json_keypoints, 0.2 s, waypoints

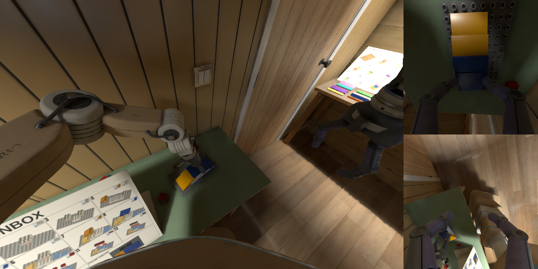R 278 -318 341, 0 0 -100, -99 -17 0, 67, tips 0 -42 146, 0 41 146. L 404 18 68, 17 -20 -97, 76 65 0, 44, tips 0 30 146, 0 -31 147. Base. Head 0 48. Camera 97 -2 626, 67 0 -74, 0 -100 0
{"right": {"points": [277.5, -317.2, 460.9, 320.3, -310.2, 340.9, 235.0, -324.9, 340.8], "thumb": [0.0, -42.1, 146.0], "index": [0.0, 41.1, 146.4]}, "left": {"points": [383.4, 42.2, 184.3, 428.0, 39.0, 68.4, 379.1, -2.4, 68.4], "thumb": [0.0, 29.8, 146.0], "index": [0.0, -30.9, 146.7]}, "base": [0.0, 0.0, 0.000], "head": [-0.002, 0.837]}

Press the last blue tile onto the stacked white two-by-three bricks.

{"right": {"points": [277.2, -316.8, 460.9, 320.1, -310.1, 340.9, 234.6, -324.9, 340.9], "thumb": [0.0, -41.7, 145.9], "index": [0.0, 41.3, 146.3]}, "left": {"points": [383.1, 41.3, 175.2, 421.8, 33.3, 59.3, 384.3, 1.5, 59.4], "thumb": [0.0, 19.9, 143.4], "index": [0.0, -15.9, 143.0]}, "base": [0.0, -0.1, 0.000], "head": [-0.002, 0.839]}
